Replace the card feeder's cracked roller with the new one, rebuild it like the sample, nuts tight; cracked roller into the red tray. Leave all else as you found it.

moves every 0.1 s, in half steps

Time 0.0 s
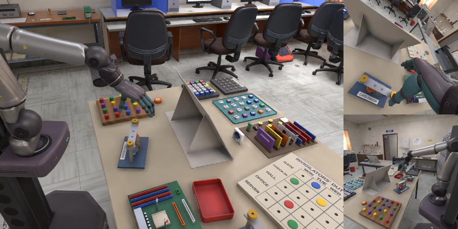C534 R470626440500600500600500500096t515488623i521606624m504606625r487607622l472604602e356556432

R498500499
R498498499
R498492499e500494500
R498484499e500486500
R498476499e500476500
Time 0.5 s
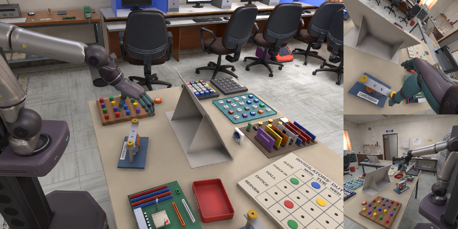C534 R470624440500600500600500500096t515488623i521606624m504606625r487607622l472604602e356555432

R499470497e500468500
R499462497e502460501
R499454497e502452501
R498446499e500448500
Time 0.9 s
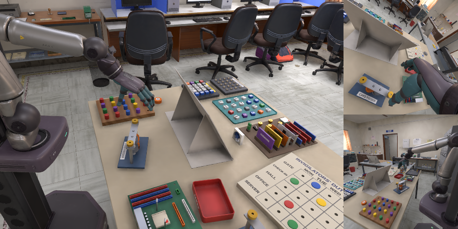C534 R470618440500600500600500500096t515488623i521606624m504606625r487607622l472604602e356549432

R498440499e498446499
R498432499e498446499
R498434499e498446499
R500440500e500446500
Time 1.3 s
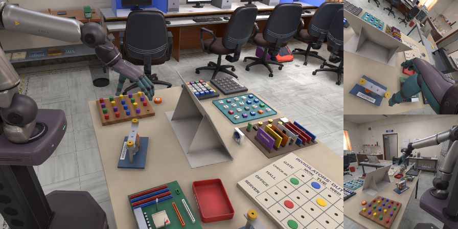C534 R470607440500600500600500500096t515488623i521606624m504606625r487607622l472604602e356539432

R501446498e502446501
R501448498e502446501
R499448497e500446500
R498446499e500446500
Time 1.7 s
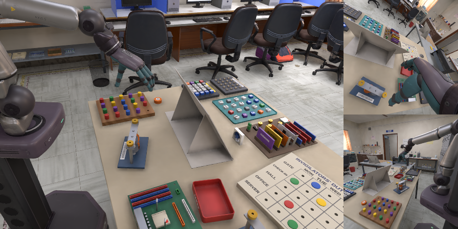C534 R470598440500600500600500500096t515488623i521606624m504606625r487607622l472604602e356530432

R498444499e500446500
R498442499e500446500
R499446497e500446500
R499444497e500446500
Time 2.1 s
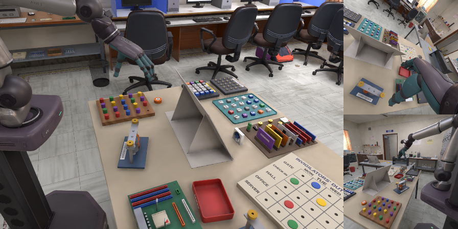C534 R470588440500600500600500500096t515488623i521606624m504606625r487607622l472604602e356521432

R499448497e500446500
R498448499e500446500
R498446499e500446500
R498446499e500446500
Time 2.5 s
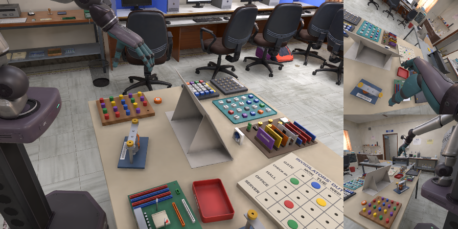C534 R470579440500600500600500500096t515488623i521606624m504606625r487607622l472604602e356511432

R499446497e500446500
R499444497e500446500
R499446497e500446500
R498444499e500446500
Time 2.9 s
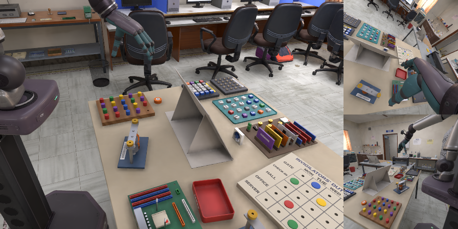C534 R470570440500600500600500500096t515488623i521606624m504606625r487607622l472604602e356502432

R498446499e500446500
R498444499e500446500
R499446497e500446500
R499446497e500446500
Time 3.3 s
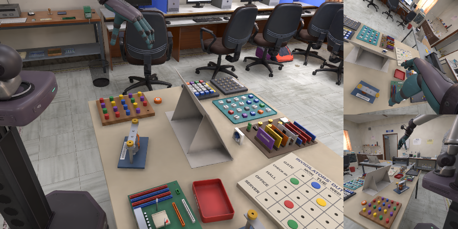C534 R470560440500600500600500500096t515488623i521606624m504606625r487607622l472604602e356493432

R498446499e500446500
R498444499e500446500
R498446499e500446500
R499446497e500446500
